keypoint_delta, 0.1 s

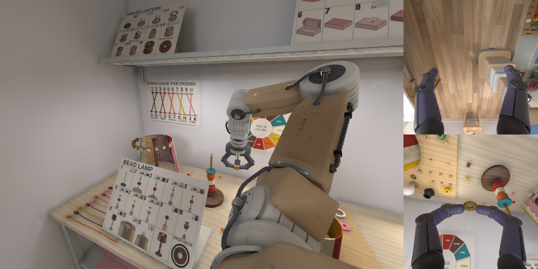R 147 349 583, 10 93 35, -97 0 26, 19, tips 0 -19 130, 0 16 131. L -518 297 -281, 0 100 0, 36 0 93, 126, tips 0 75 146, 0 -74 147. Base. Head -69 19. Camera 594, 0 33 95, 100 0 0

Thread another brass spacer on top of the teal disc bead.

R481468526469500511496500494t500506497i500490495 L499501500 B500500500 E500501
